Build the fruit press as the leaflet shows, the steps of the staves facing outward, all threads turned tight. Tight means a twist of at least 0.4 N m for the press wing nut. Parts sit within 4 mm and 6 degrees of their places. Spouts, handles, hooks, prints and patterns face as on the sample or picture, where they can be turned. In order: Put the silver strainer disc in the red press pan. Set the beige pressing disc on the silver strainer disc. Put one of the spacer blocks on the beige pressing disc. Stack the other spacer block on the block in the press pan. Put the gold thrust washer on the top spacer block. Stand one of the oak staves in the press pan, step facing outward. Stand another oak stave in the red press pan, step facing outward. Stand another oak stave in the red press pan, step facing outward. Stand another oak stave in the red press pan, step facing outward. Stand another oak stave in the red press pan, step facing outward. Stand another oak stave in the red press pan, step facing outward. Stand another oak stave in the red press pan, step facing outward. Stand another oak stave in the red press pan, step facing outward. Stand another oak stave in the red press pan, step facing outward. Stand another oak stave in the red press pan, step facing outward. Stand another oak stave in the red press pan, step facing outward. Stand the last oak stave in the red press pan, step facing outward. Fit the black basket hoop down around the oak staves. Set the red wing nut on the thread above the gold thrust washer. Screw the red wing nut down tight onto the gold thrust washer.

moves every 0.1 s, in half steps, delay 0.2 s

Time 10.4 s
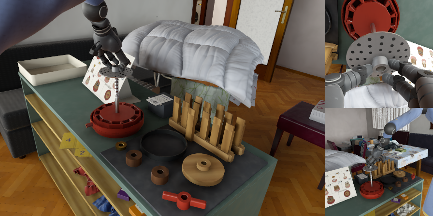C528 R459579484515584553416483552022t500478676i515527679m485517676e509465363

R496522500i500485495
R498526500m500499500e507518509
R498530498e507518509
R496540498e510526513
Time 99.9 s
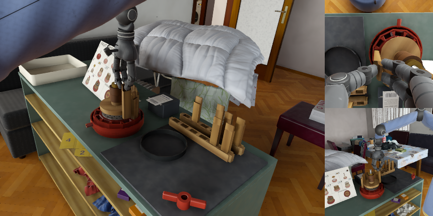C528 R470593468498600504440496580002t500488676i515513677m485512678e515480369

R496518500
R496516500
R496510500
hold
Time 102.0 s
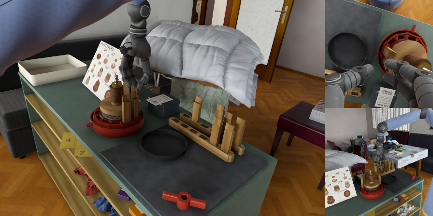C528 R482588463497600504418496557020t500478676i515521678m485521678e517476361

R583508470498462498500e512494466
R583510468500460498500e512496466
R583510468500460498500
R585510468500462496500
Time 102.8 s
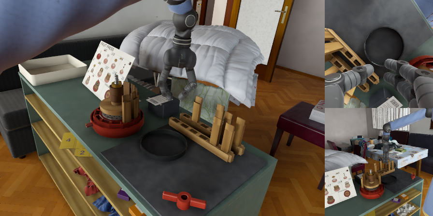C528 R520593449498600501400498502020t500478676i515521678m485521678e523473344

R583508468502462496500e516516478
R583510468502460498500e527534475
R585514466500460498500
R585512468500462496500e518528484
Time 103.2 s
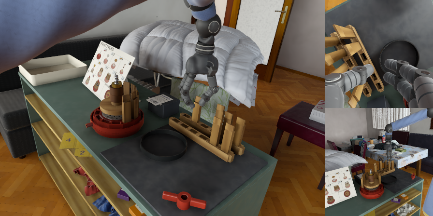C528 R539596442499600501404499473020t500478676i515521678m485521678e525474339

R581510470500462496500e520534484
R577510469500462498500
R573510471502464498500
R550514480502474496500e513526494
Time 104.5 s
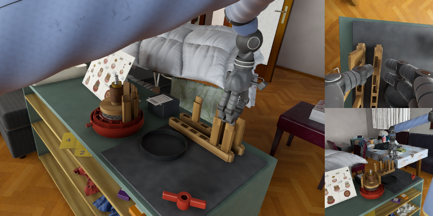C528 R567603432501600501426501432020t500478676i515521678m485521678e533485331

R496532498500506500500t500504501i500496501m500494500
R496532500
R498522500t500505500i500495500
R496510500t500506500i500494500m500494500
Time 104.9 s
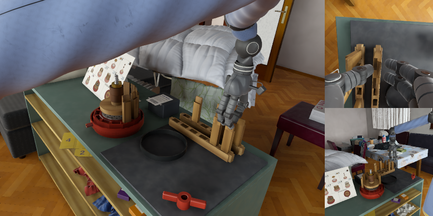C528 R567607431501600501424501435019t500479676i515520678m485520678e534488331

Rt500506500i500494500m500494500
Rt500505500i500494500m500494500
Rt500502499i500498499m500498499
R498498500t500512494i500491495m500490495
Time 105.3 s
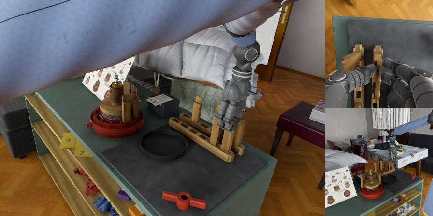C528 R567611431501600501424501435006t500485677i515514679m485513679e535490331

Rt500523488i500483492m500482491
R498488500t500530483i500477489m500476488
R496468500
R496442500500506500500
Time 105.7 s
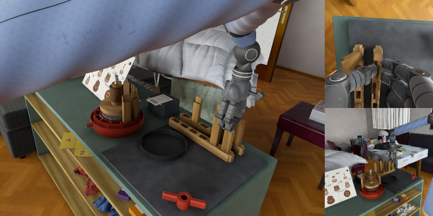C528 R567611431501600501424501435003t500487676i515513678m485511678e535490331

R496418500500512500500
R498402500500520500500e482458502
R498394500498530500500
R496392500498536500500
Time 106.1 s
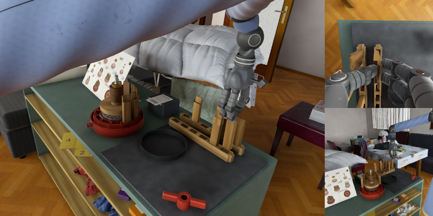C528 R567598431501600501420501439002t500487676i515512678m485511678e533485330

R494392501498538500500e471450509
R486398504498538500500e463438514
R467402508498538500500e457432515
R441418515500538500500e459440513
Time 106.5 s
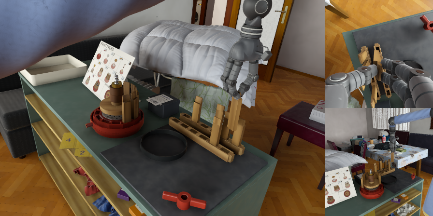C528 R567576431500600501407501462002t500487676i515512678m485511678e528474329

R420438520500536500500e469458508
R408460523498536502500e471462509
R400476524498536502500e479474511
R396488526500538502500e491492509
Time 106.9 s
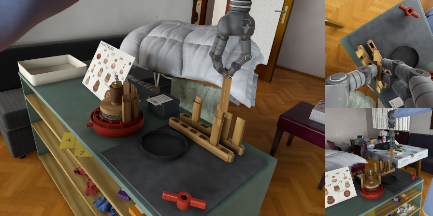C528 R554561434500600501401500489002t500487676i515512678m485511678e519461330

R396494526500538502500e497500508
R396494524500536502500e486484514
R396494526500536502500e484484516
R392496527500538502500e492496519
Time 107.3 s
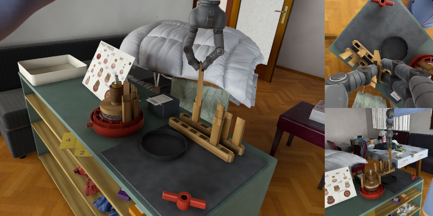C528 R533559440500600501401500516002t500487676i515512678m485511678e516456331

R396498526500538502500e500508520
R398496524500536502500e497506523
R396496524500536504500e479486525
R394496527500538504500e475482529
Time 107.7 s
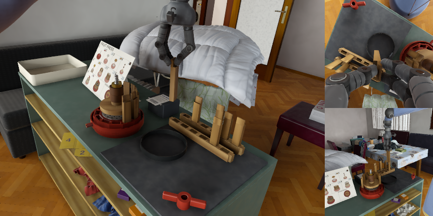C528 R511558445500600501410499543002t500487676i515512678m485511678e513453335

R396494526500538502500e486496532
R396496526500538502500e494508535
R396498526500538502500e495510539
R398504526502536502500e493512543
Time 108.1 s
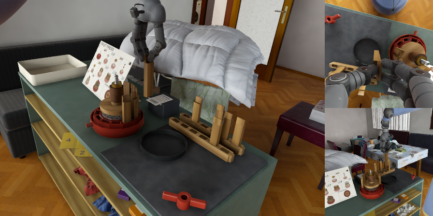C528 R489558451499600502425498566002t500487676i515512678m485511678e508450341

R398514526502536502500
R407530529500538502500
R419550530500538502500
R445572527500536502500e509550557
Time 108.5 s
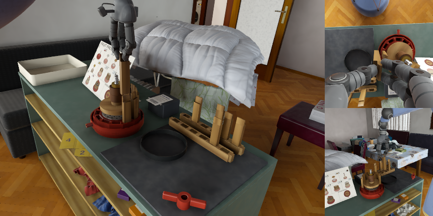C528 R467560456499600503446497584002t500487676i515512678m485511678e505452350

R473588523502536502500e518560548
R494594517502536500500e525566541
R504594514502534500500e528568535
R505576511502528500500e523556525
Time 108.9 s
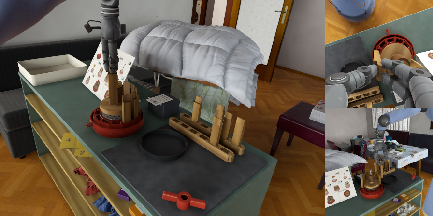C528 R458577462499600504471496595002t500487676i515512678m485511678e506461363

R503554508500520500500e516542518
R500528504500512500500e511526511
R498508502e508512501
R498500500e504506500
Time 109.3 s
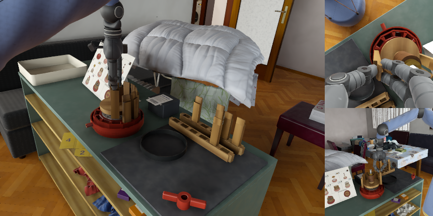C528 R460592464500600504489496599002t500487676i515512678m485511678e510473369

hold
hold
R498502500502496498500
R498508500504494498500
R496514500
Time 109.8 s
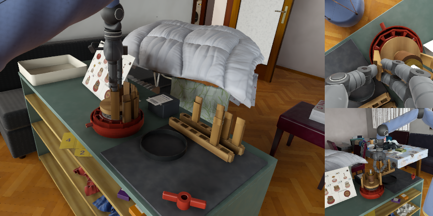C528 R460593464500600504490496599002t500487676i515512678m485511678e511474370

R496518500
R496520502
R498518500
hold
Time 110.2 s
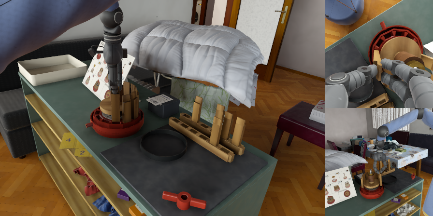C528 R460596464500600506487494599002t500487676i515512678m485511678e511476370

hold
R496498500
hold
hold
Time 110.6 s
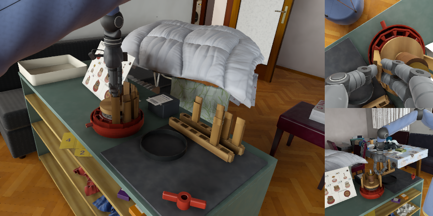C528 R460598464500600506487494599002t500487676i515512678m485511678e512477371

hold
R498516500t500514493i500488495m500487494
R498532500t500499500i500499500m500499500e503520512
R498534500t500499500i500501500m500501500
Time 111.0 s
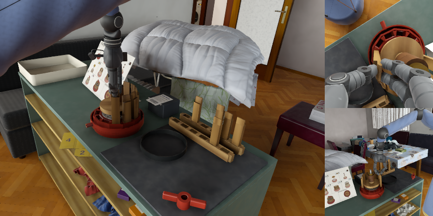C528 R460598464500600506487494599002t500487676i515512678m485511678e512478371

R498520500t500498500i500503500m500503500
R496508500t500498500i500504500m500504500
R496498500t500501500i500500499m500500499
R498480500t500494500i500505500m500507500
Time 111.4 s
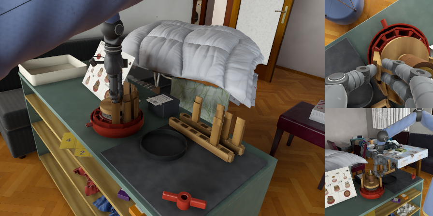C528 R460605464500600506487494599007t500484676i515514678m485513678e513481373

R502460502500504500500i500505500m500506500
R523444505498512500500
R548440512498522500500e499474478
R575460519498528500500e506488481
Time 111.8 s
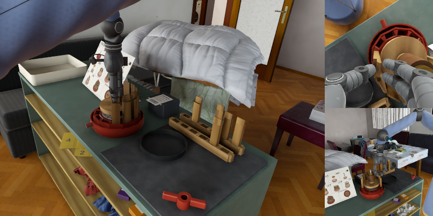C528 R460601465500600506488494599016t500480676i515518678m485519678e513479372

R593486523498530498500e513508488
R604504526498530500500e515522494
R604508528500530500500e514524498
R604508526500530498500e512524503
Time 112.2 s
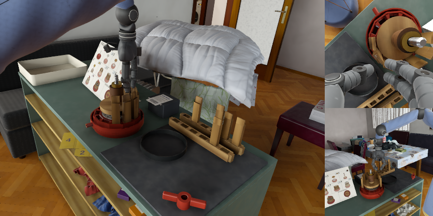C528 R475593468501600504507496600020t500478676i515521678m485521678e514477368

R600508525500530498500e509526509
R602510524498530498500e507528511
R602508526500530498500e506530515
R602508526500530498500e502530520
